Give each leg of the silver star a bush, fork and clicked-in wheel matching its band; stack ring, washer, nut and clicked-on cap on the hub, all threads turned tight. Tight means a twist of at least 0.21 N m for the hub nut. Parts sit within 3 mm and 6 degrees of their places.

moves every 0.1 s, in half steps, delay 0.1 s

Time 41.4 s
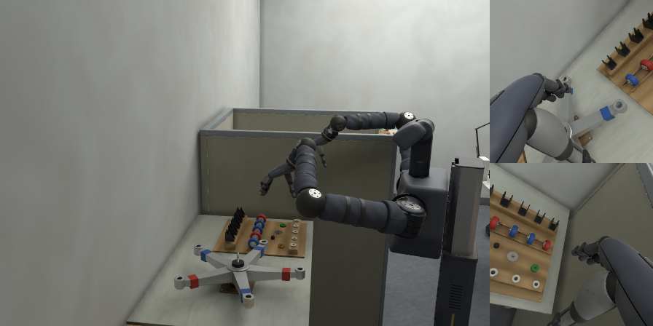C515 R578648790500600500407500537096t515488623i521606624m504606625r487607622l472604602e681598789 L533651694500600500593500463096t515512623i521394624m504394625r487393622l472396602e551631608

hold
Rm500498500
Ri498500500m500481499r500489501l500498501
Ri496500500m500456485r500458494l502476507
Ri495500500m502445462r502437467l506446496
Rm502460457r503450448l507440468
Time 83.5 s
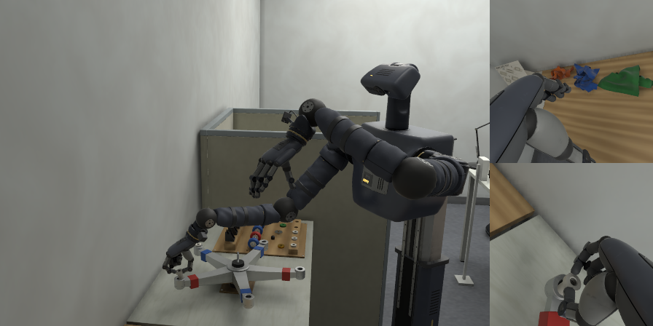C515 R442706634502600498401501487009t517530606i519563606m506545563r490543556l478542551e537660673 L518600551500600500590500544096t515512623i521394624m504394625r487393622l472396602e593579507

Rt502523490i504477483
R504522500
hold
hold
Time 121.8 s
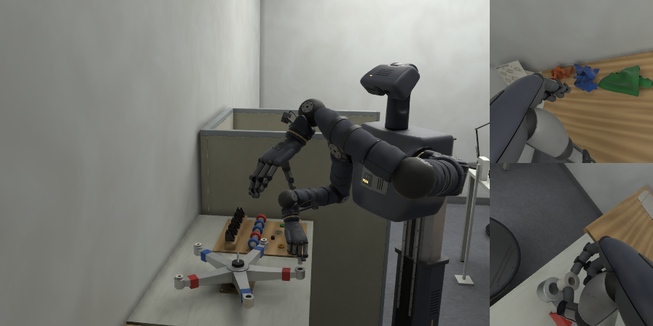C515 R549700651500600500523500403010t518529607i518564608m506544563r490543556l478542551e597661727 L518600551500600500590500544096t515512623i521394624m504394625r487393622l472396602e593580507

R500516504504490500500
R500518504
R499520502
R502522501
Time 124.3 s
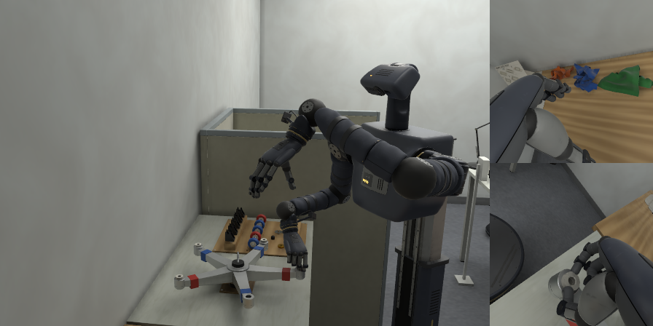C515 R550711652501600501528501404010t519529607i518564608m506544563r490543556l478542551e597662726 L518600551500600500590500544096t515512623i521394624m504394625r487393622l472396602e593580507

hold
Rt501521489i503480488
Rt500508497i501492497
Rt500499500i499500500
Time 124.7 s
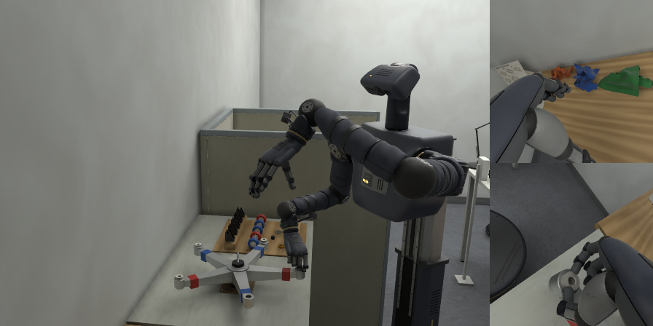C515 R550711652501600502528501404010t519529607i519563608m506544563r490543556l478542551e597662726 L518600551500600500590500544096t515512623i521394624m504394625r487393622l472396602e593580507

Rt500498500i499502500
Rt500496500i499504500
Rt500495500i500505500
Rt499493501i499507500m500499505r500498504l500499504
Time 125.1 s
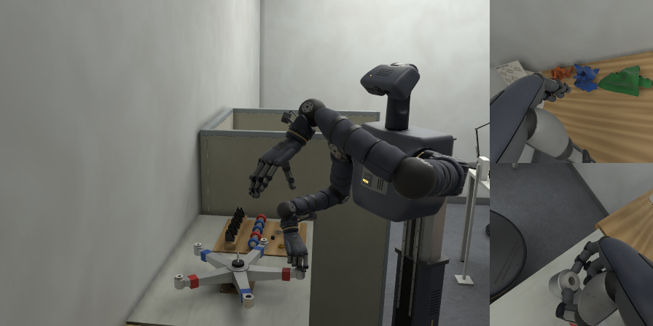C515 R550711652501600502528501404015t519525607i518567608m506544563r490543556l478542551e597662726 L518600551500600500590500544096t515512623i521394624m504394625r487393622l472396602e593580507

Rt498495500i499507500m500499506r500499504l500499503
Rt498499499i498505500m500500506r500498507l501498505
Ri499501500m500500506l500500503
R500498500t500502499i500498500m500500505r500499505l500501503
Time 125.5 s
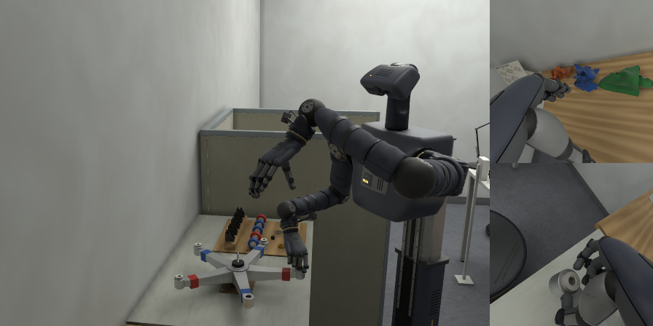C515 R550711652501600502528501404022t517521607i517573608m506544569r490541562l478540555e597662726 L518600551500600500590500544096t515512623i521394624m504394625r487393622l472396602e593580507

R500488500r500500502l500500502
R498474504497500501500m500500502r500500502
R493464516
R485460535497500501500l501500501
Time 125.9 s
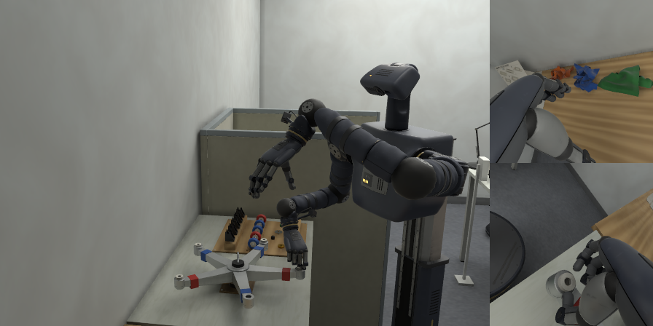C515 R549706653500600500528500404019t517523606i517571608m506543574r490540566l478540558e596660728 L518600551500600500590500544096t515512623i521394624m504394625r487393622l472396602e593580507

R469468565e496470533
R459478591500502500500e501464538
R457490612l500499501e507460538
R461498623501502498500e510460535
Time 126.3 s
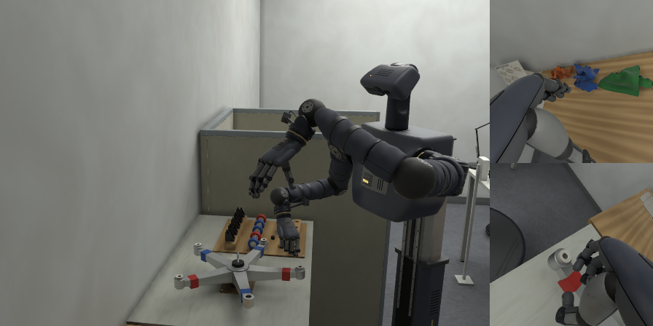C515 R541701671500600500527500404019t517523606i517571608m506543574r490540566l479540559e597653736 L518600551500600500590500544096t515512623i521394624m504394625r487393622l472396602e593580507

R472506627e520462529
R488512630502502501500
R507518630502502501500
R524522627502502501500
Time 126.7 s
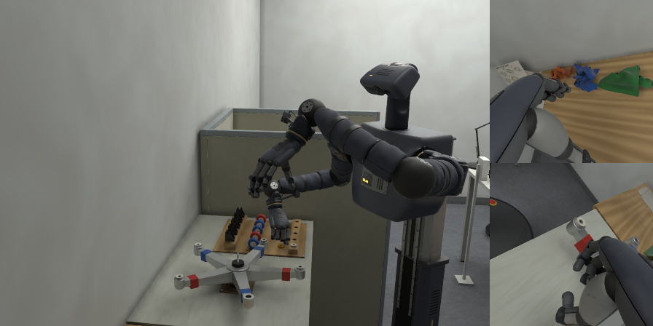C515 R538703698500600499526499403019t517523606i517571608m506543574r490540566l478539559e602645741 L518600551500600500590500544096t515512623i521394624m504394625r487393622l472396602e593579507

R539528623
R551534617503502499500
R551538602
R545542581501502498500
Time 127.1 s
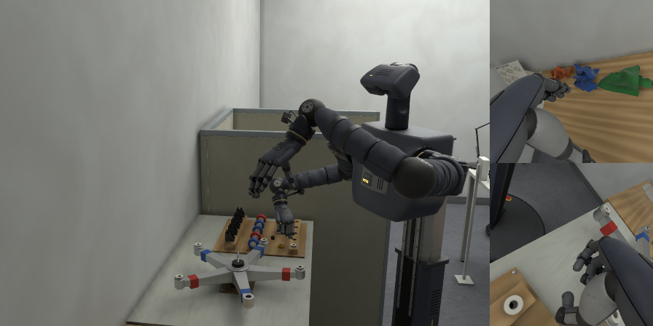C515 R547710723500600500524500403019t517523606i517571608m506543574r490540566l478539559e612640742 L518600551500600500590500544096t515512623i521394624m504394625r487393622l472396602e593579507

R531542553
R519538530
R508522512
hold
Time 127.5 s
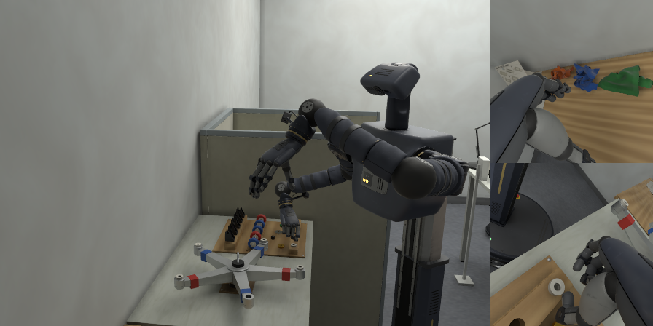C515 R552717731501600499523499403019t517523606i517571608m506543574r490540566l478539559e613641741 L518600551500600500590500544096t515512623i521394624m504394625r487393622l472396602e593579507

R500500500
hold
R500502500
R500512500
R501524498
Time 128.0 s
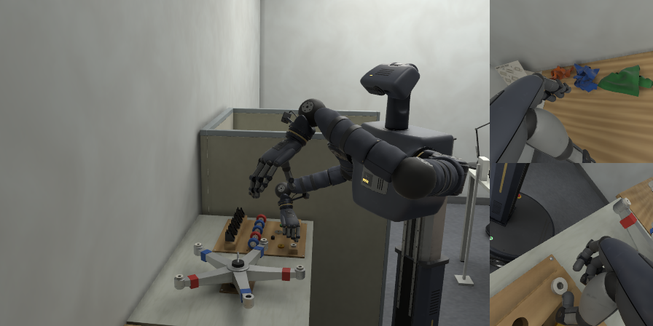C515 R552718731500600500524500403019t517523606i517571608m506543574r490540566l478539559e612641741 L518600551500600500590500544096t515512623i521394624m504394625r487393622l472396602e593579507

R503530499
R503528499
R500522500
R500518500
